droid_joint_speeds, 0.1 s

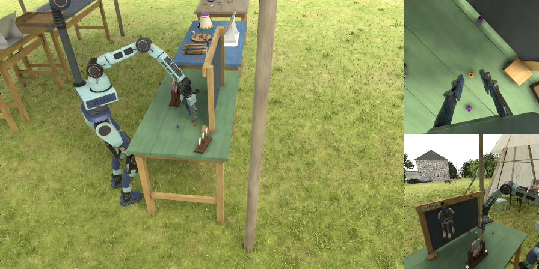R joints 25 64 -19 79 43 39 94, 540 -330 69, 17 6 -98, 33 -94 0, 46. Torso joints 404. Base. Camera -334 -1994 1360, 39 68 -62, 85 -52 -5

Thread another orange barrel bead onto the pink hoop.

[0.00, 0.02, -0.01, -0.04, 0.00, 0.02, 0.01, 0.67, 0.000, 0.000, 0.000, 0.00]
